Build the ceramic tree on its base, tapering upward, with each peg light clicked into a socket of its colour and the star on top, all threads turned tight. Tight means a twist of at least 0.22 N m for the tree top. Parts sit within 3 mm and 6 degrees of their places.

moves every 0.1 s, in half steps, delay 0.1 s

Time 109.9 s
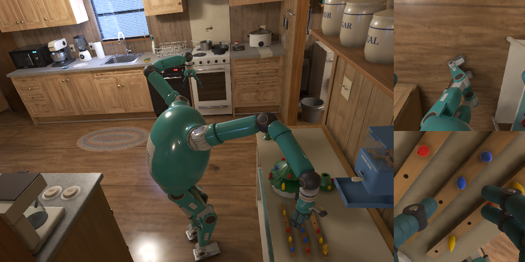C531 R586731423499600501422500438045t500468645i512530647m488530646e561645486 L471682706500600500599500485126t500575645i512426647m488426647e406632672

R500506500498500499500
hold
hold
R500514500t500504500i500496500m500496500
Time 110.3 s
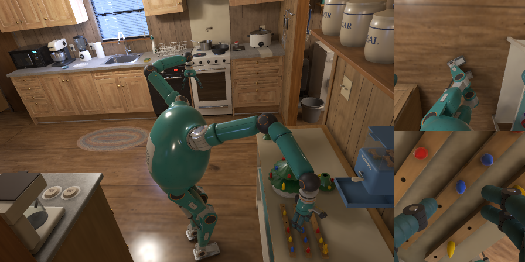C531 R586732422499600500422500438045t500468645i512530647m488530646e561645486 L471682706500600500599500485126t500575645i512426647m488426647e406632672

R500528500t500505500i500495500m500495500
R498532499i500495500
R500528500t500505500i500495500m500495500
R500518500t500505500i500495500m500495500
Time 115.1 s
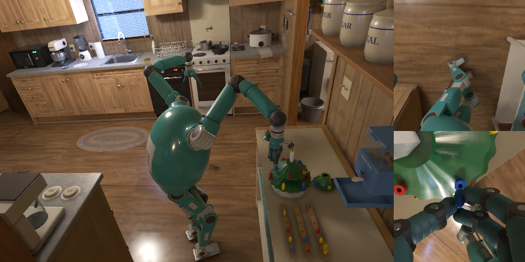C531 R575707494500600501433501425000t500490644i512511647m488500643e540625555 L471682706500600500599500485126t500575645i512426647m488426647e406632671

R500524500
R500522500
R500522500i500485493m500499500
R500522500t500509496i500483492m500497499
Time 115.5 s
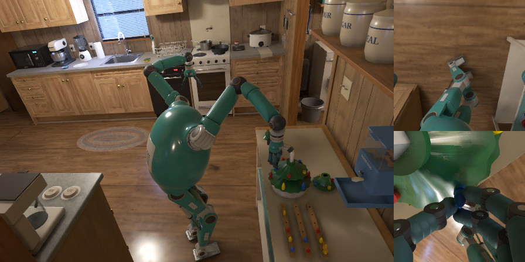C531 R575711494501600501433501425000t500490644i512511647m488500643e541627555 L471682707500600500599500485126t500575645i512426647m488426647e406632671

R500522500t500512495i500481491m500495498
R500522500t500514494i500479490m500494497
Rt500519490i500481492m500493496
Rt500521489i500479491m500492495
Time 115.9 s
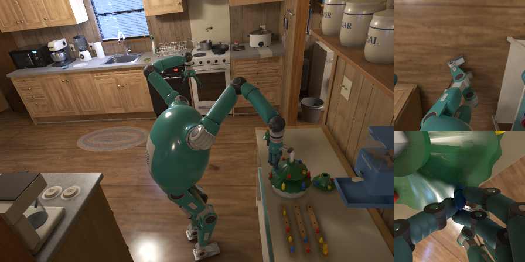C531 R575711495501600500433501425000t500492643i512512646m488498642e541627555 L471682707500600500599500485126t500575645i512426647m488426647e406632672

Ri500478490m500491495
R499518497t500516492i500482493m500494497
R498510499t500505498i500494498m500498499
R500502500t500499500i500501500m500501500
R500498500t500498500i500502500m500503500
R500492500t500497500i500503500m500504500
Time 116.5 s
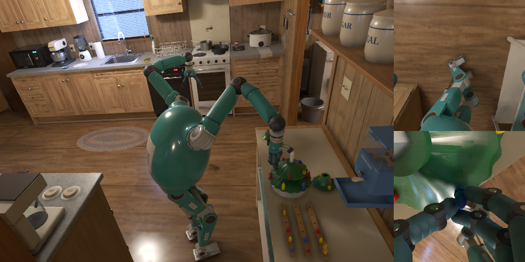C531 R575711495500600500433501425000t500490643i512514646m488499642e541627556 L471682706500600500599500485126t500575645i512426647m488426647e406632671

R500486500t500496500i500503500m500505500
R500480500t500486501i500510500m500518503
R501462498500502500500t500489502i500508500m500519504
R501450492500508500500t500492502m500516504
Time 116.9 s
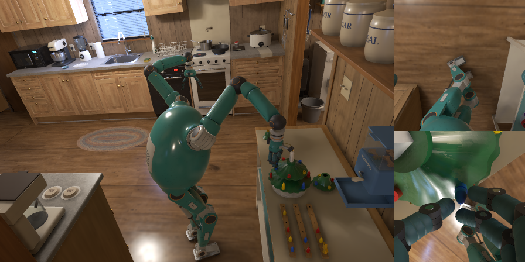C531 R575706495500600501433501426022t500479644i512522646m488514644e540625556 L471682706500600500599500485126t500575645i512426647m488426647e406632671

R498470459500518500500m500509502
R496502426500524500500t500498501m500505501
R494528406502528501500
R496538402500526500500
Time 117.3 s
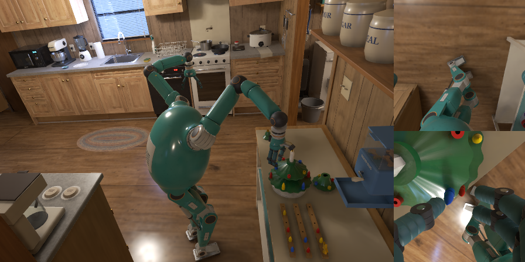C531 R575703484501600501424501435030t500476645i512523646m488522646e546625546 L471682707500600500599500485126t500575645i512426647m488426647e406632671

R493540404499526502500
R493540405499526502500
R494540406498526499500e540522417
R495542404498524499500e533522412
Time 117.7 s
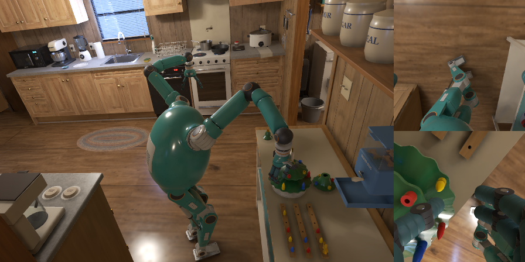C531 R574713461500600501411501454031t500476646i512524646m488523646e557629528 L471682706500600500599500485126t500575645i512426647m488426647e406632671

R493542404500524500500e532532409
R493542404500526500500e529542411
R495540404497526501500e521542414
R494540406497524501500
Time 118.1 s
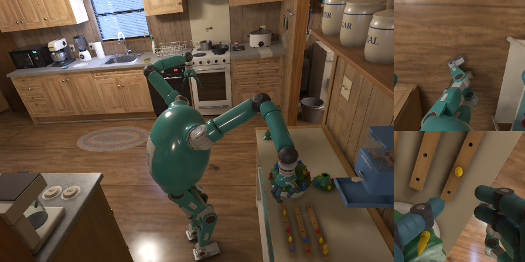C531 R573721442500600501405500469031t500476646i512524646m488523646e563638508 L471682706500600500599500485126t500575645i512426647m488426647e405632672

R495540417498522499500
R495540432498518499500
R496534458498512499500
R500528483
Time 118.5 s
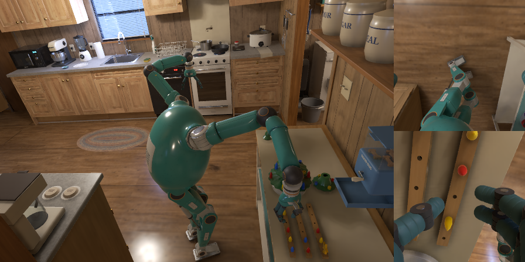C531 R572729425499600501401499484031t500476646i512524646m488523646e564645494 L471682706500600500599500485126t500575645i512426647m488426647e405632672

R501514496
R500504500
hold
hold
